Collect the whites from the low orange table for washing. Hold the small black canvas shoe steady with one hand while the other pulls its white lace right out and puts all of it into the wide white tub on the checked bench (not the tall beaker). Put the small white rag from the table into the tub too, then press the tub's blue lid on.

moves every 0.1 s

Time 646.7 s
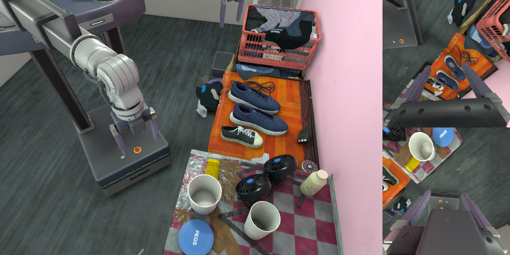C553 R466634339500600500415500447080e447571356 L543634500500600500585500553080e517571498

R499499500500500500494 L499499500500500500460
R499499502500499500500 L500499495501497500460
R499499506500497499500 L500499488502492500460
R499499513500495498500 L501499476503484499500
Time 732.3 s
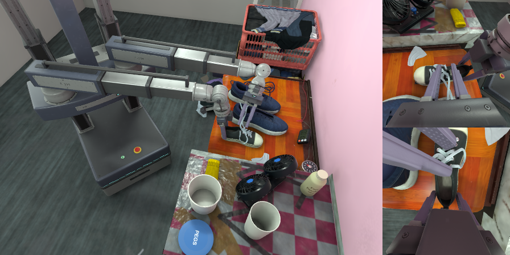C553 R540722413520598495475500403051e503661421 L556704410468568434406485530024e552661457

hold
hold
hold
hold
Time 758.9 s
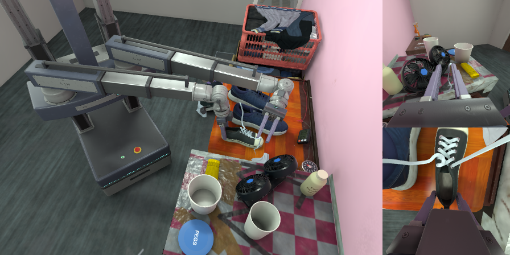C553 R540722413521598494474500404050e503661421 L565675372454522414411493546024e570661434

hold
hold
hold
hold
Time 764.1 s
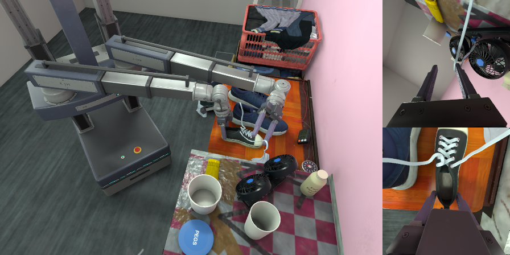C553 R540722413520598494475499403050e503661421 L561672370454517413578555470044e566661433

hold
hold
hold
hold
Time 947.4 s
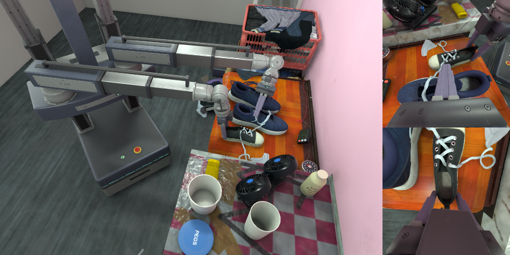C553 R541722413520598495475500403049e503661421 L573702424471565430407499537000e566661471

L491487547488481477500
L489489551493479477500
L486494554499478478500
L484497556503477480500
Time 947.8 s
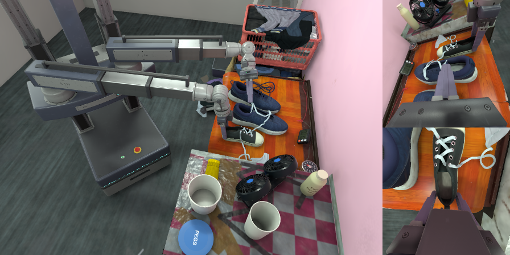C553 R541722413520598495475500403049e503661421 L569699444511560420405531510000e537661493

L482499558507476481500
L483499555508477483500
L486499544508482487500
L491499530506488491500
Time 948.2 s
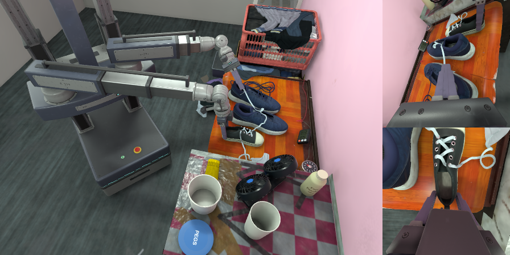C553 R541722413520598495475500403049e503661421 L562698465547559435416552487000e508661503

L496499514504494496500
L498499505
L500499500500499500500
hold
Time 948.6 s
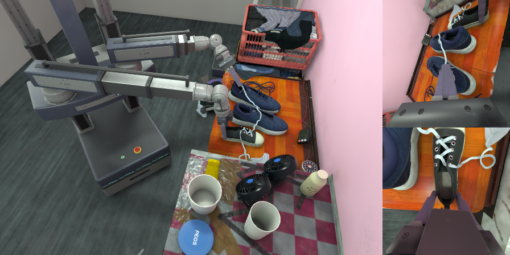C553 R541722413520598495475500403049e503661421 L561698469553559439419556484000e503661504

hold
hold
hold
hold
L498499505
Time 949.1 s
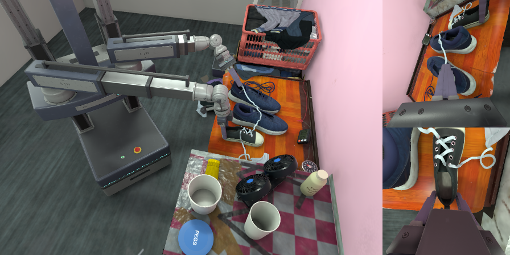C553 R541722413520598495475500403049e503661421 L561698469553559439419556484000e503661503

L497499511500499500500
L497499519
L497499522500498500500
L497499522500498500500
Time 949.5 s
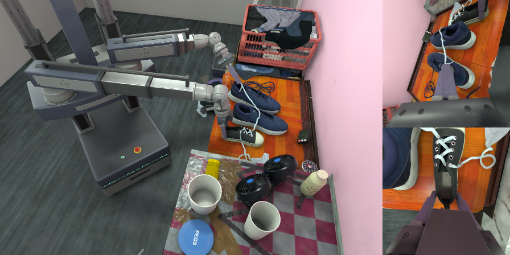C553 R541722413520598495475500403049e503661421 L561699476554560440419556482000e502661508

L497499516500498500500
L498499509
hold
hold
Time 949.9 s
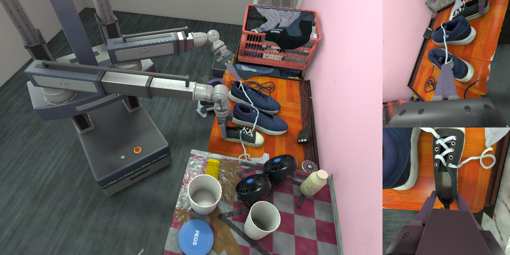C553 R541722413520598495475500403049e503661421 L560699480555560441419555481000e501661511

hold
hold
hold
hold
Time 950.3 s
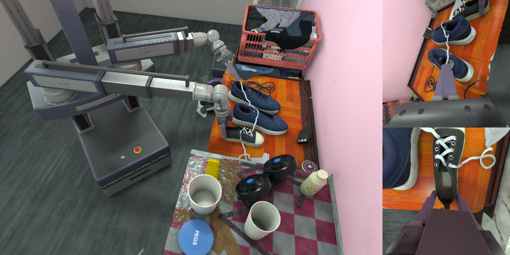C553 R541722413520598495475500403049e503661421 L560699480555560441419555481000e501661511

hold
hold
hold
L500498499500500500512
hold
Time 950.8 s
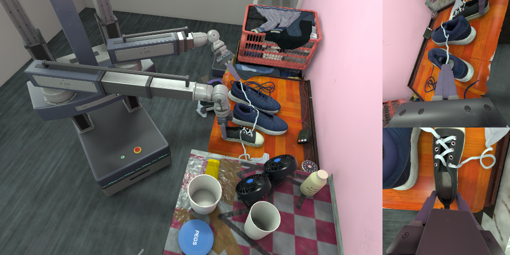C553 R541722413520598495475500403049e503661421 L560699480555560441419555481000e501661511

hold
L499499500
hold
hold
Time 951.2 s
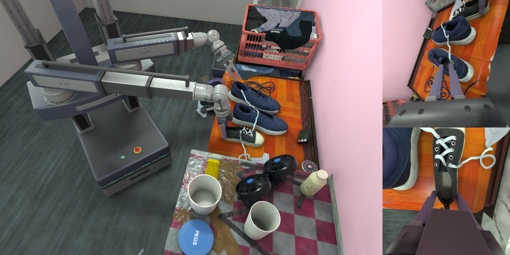C553 R541722413520598495475500403049e503661421 L560699480555560441419555481012e501661511

hold
hold
hold
hold
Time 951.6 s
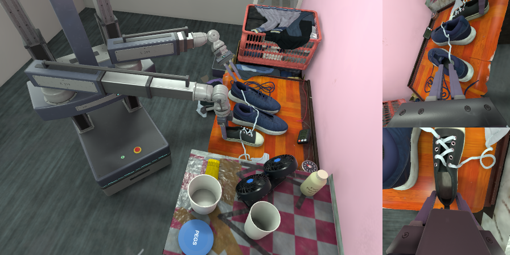C553 R541722413520598495475500403049e503661421 L560699480555560441419555481012e501661511

hold
hold
hold
L502495492496504501512
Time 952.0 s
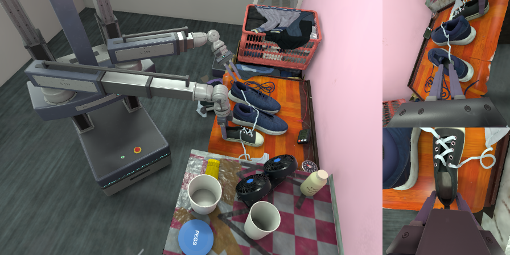C553 R541722413520598495475500403049e503661421 L560699480555560441419555481012e501661511

L505491482492508503500
L509490465489514507500
L511491449488519512500
L513495437490522516500
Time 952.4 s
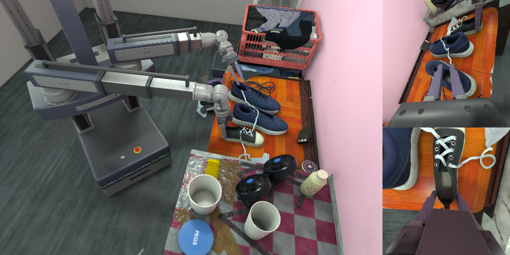C553 R541722413520598495475500403049e503661421 L563696468538555426412545489020e515661509

L513498434493523519500
L512500434497523520500
L511502437500522519500
L507507443505520518500
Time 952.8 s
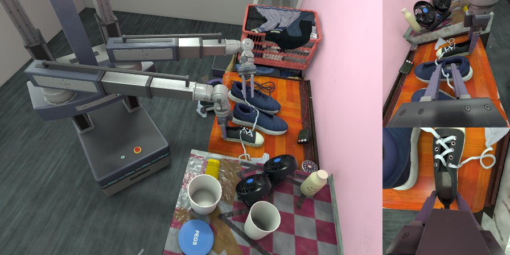C553 R541722413520598494475500403049e503661421 L568696442499556417403521515024e543661494

L502511449509519517500
L499514456513518514500
L498516459515517511500
L497517461517516508500
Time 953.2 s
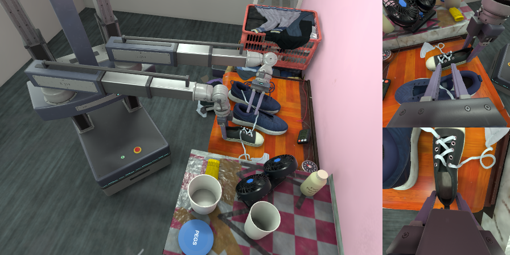C553 R541722413520598494475500403049e503661421 L568702424467565431409497541024e564661470

L497515463517515506500
L498511471513511504500
L499507481509507502500
L499503491505504501500
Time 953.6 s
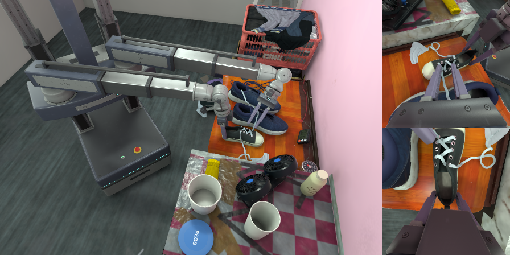C553 R541722413520598494475500403049e503661421 L568707412453573451417482553024e573661449

hold
L500499500500500500500
hold
hold
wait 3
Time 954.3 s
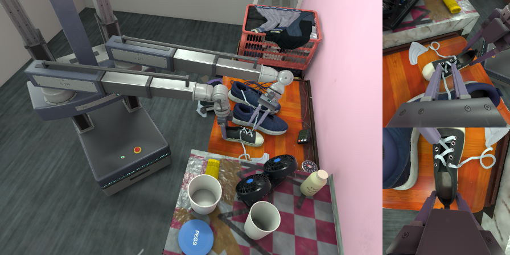C553 R541722413520598494475500403049e503661421 L568707411452574452418481554024e573661448

hold
L499501499500500498488
L498503498500501495500
L496506497500501492500
L496508496500502490500
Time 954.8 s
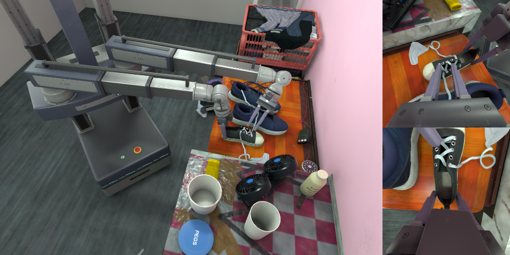C553 R541722413520598494475500403049e503661421 L567709411456576452417486554021e570661447

L496509496501502490500
L497508497502501491500
L498507498503500493500
L498507498504500495500
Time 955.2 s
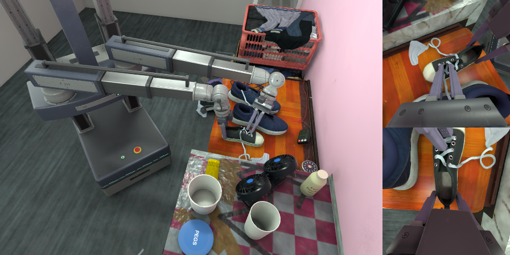C553 R541722413520598494475500403049e503661421 L566713410465582455417495556012e564661445

L499505498504500497500
L499504499503500497500
L498502500502500498500
L499501501
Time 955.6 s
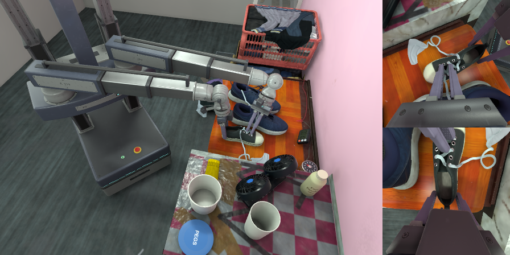C553 R540722414520598494476499403049e503661421 L566714409467585458417496555011e562661443

hold
L499500501
hold
L499500501501500500488
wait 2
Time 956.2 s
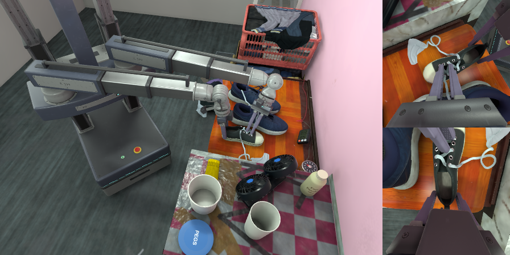C553 R540722414520598495476500403049e503661421 L566714409467585458417495555009e562661443

hold
hold
hold
hold
hold
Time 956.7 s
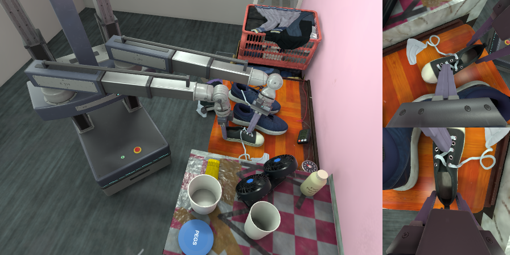C553 R541722413520598494475500403049e504661421 L565714409467585459417495556000e562661443

L501499500499500500500
L502497500
L503496501498500501500
L503495501497500502500
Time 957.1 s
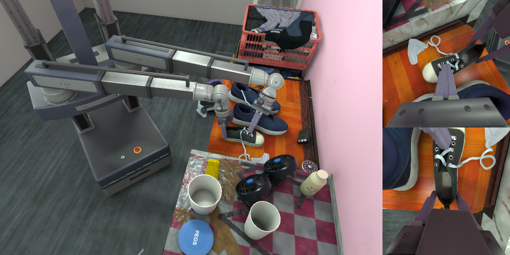C553 R541722413520598495475500403049e504661421 L566714409466584457417495556000e563661444

L502494501497500502500
L503494501497500502500
L504493501497500502500
L506493502497500503500
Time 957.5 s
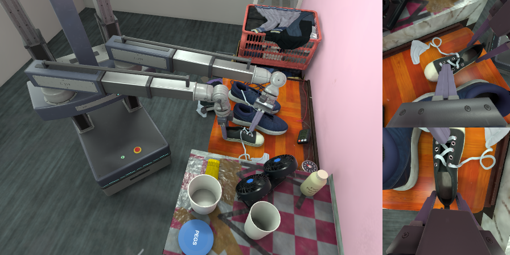C553 R541722413520598494475500403049e503661421 L568712410464580453417495556000e566661446

L505494502497500502500
L504495502498500501500
L502497501499500501500
hold
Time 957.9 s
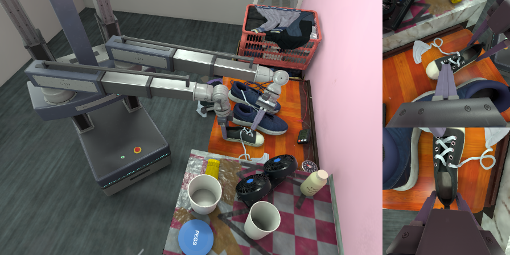C553 R541722413520598494475500403049e503661421 L569710411462579451417495556000e569661448

hold
hold
L498499499501499501512
L498499499502499502500
L497499498504498504500
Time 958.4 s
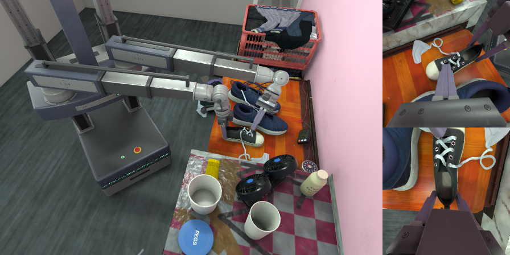C553 R541722413520598494475500403049e503661421 L569711410461579452417493555000e569661447

L497500498506497506500
L496500498508496506500
L496500499508496506500
L495500499508496506500
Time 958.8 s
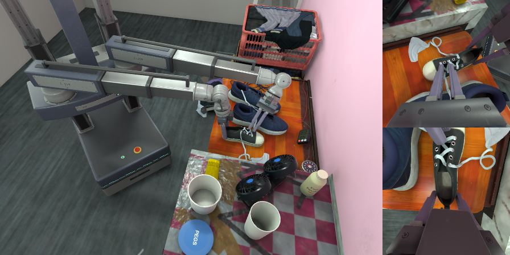C553 R541722413520598494475500403049e503661421 L568711410457579457416481550012e571661444

L496500498507496506500
L496499498506497504500
L497499498504498503500
hold
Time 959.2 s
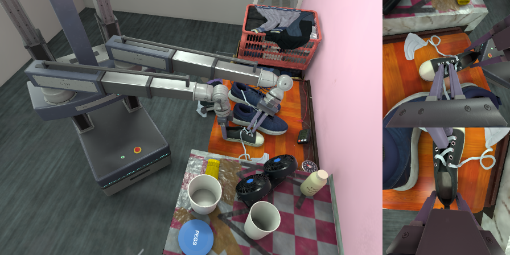C553 R541722413520598494475500403049e503661421 L567711409454580462415472544012e572661441

hold
hold
L500500500501500499500
L499501500
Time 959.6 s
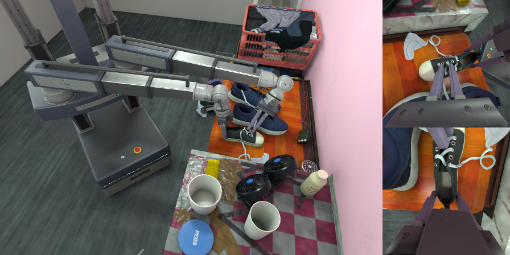C553 R541722413520598494475500403049e503661421 L567712409454580463415471544012e572661441

L499502499502500498500
L498503499503500497500
L499504499503500496500
L498504499503500496500
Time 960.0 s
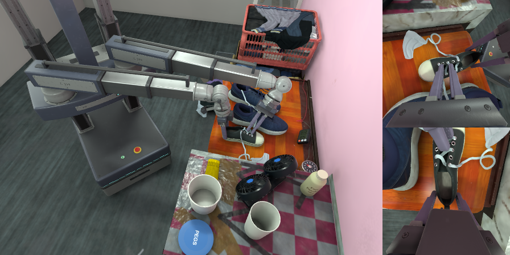C553 R541722413520598494475500403049e503661421 L566713409456583465414473543012e570661439

L499503499502500497500
L499502499502500498500
hold
L499499499
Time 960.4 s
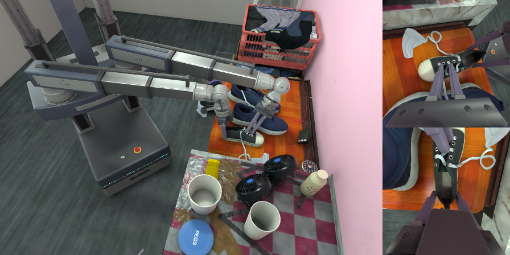C553 R541722413520598495475500403049e503661421 L566715409459585467413474542012e568661438

hold
hold
L499499499500500499494
L499499499500500499494
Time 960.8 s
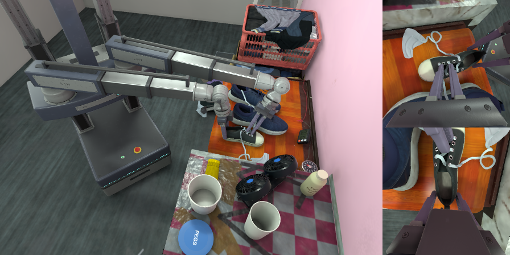C553 R541722413520598495475500403049e503661421 L566715409459585467413474542012e568661438

L499499500500500500494
L500498500500499500495
L500499499
hold
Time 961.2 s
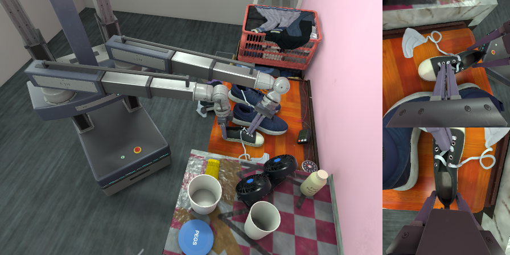C553 R541722413520598495475500403049e503661421 L566715409459585467413474542002e568661438

hold
hold
hold
hold
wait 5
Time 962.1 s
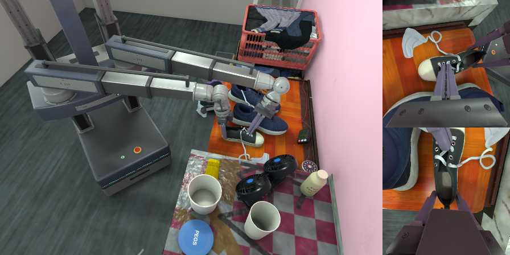C553 R541722413520598495475500403049e503661421 L566715409459585467413474542001e568661438

hold
hold
hold
hold
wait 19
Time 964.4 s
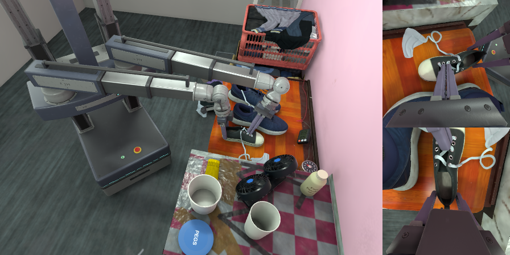C553 R541722413520598495475500403049e503661421 L566715409459585467413474542001e568661438

hold
hold
hold
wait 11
L500497500499500501500
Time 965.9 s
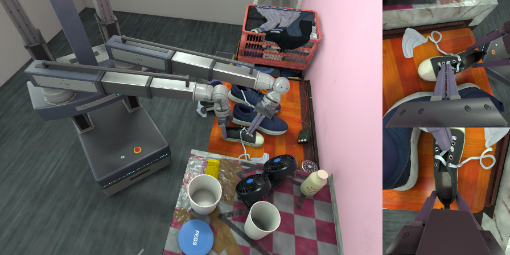C553 R541722413520598495475500403049e503661421 L566715409459585467413474542001e568661438

L501495500498500502500
L502493501497500503500
L503492501496500504500
L504490502496500505500
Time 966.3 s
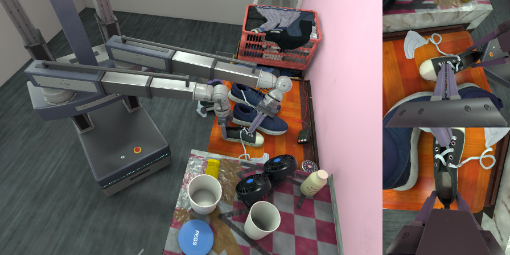C553 R541722413520598494475500403049e503661421 L567712409455582463414472543001e570661440

L505490502496500505500
L505491502497500504500
L503493501497500503500
L502495501
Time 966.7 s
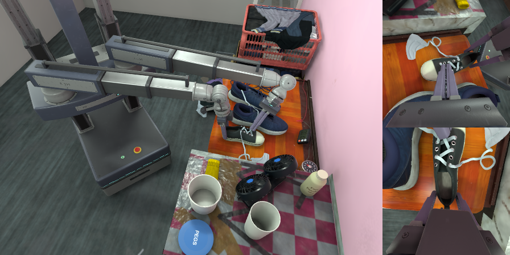C553 R541722413521598495476500403049e503661421 L568710409451577460416469544001e575661442

hold
L502499501500500500500
L502499501
hold
L504499500
L507498500500500500500
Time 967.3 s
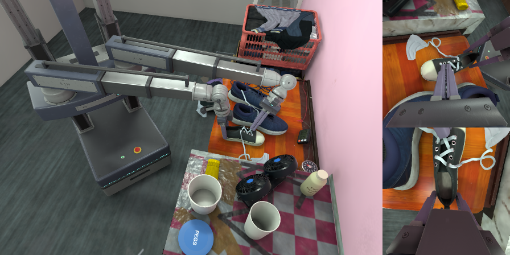C553 R541722413521598495476500403049e503661421 L568709409450577460416469545001e575661442

L511497499499500501500
L516497499
L520498498499499501500
L522498498
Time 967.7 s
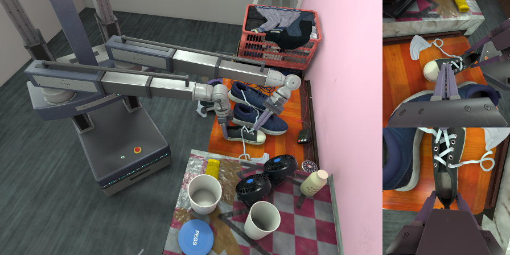C553 R542722414522597495476500403049e503661421 L572708409448575459417467545001e580661442

L521498497499499500500
L518498498
L510499498
hold
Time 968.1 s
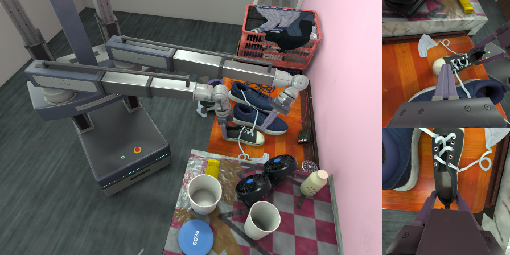C553 R541722413521598495475500403048e503661421 L579708408448575458417468545000e587661441

hold
hold
R500499500500500500500 L500498500
hold
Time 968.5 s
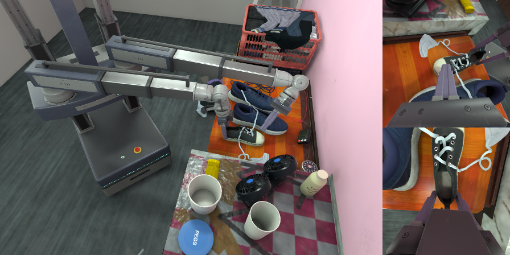C553 R541722413520598495475500403048e503661421 L579708408449575458417468545000e587661441

hold
hold
hold
R499499500 L494499500501498500512
L489500501501495500500
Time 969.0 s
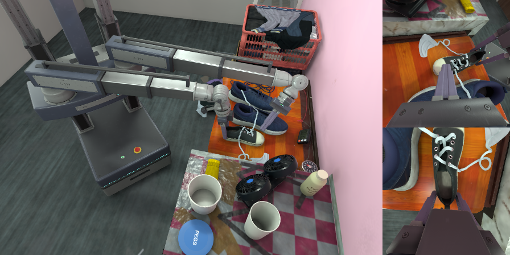C553 R541722413520598494475500403048e504661421 L578708408449575458416467543000e586661441

L481500502501492499500
L476501504501489499500
L473502504502489498500
L474503503503491498500
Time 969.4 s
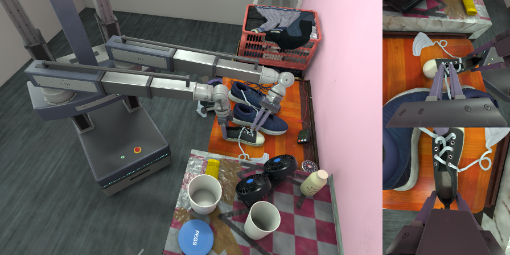C553 R541722413520598494475500403048e504661421 L569709409457577453410468531012e574661446

L479503502503495498500
L486503501503498498500
L494501501
hold
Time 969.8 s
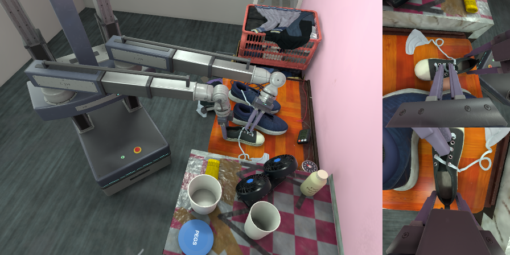C553 R541722413520598495475500403048e504661421 L564711410460579454409469527012e565661446

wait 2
L499499500
L499501499501500499500
L499503499502500498500
L498504499503500497500
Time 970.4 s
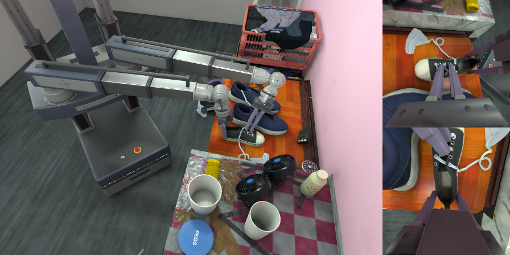C553 R541722413520598495475500403048e504661421 L564712410461580455408470527012e565661445

L498505499504500497500
L498505498504500497500
L499503498503500497500
L499502499
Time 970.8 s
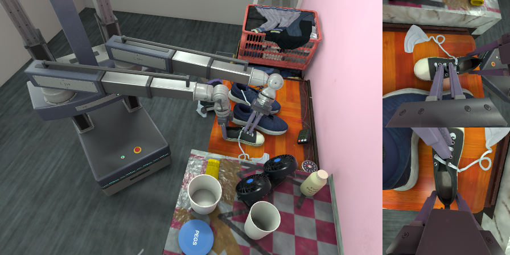C553 R541722413520598495475500403048e503661421 L564714409464584459407472525012e562661443

R500499500
L500501500501500499500
hold
hold
